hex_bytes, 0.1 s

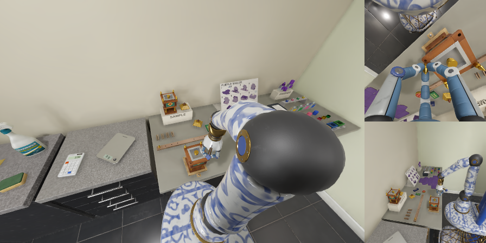R 144 578 338, -1 100 -1, -60 0 80, 5, tips 0 -10 146, 10 6 146, -9 5 146. Base. Camera 760, 0 70 71, 100 0 0

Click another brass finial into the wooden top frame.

801800815803814800FFF800800800800800800800800800800800800
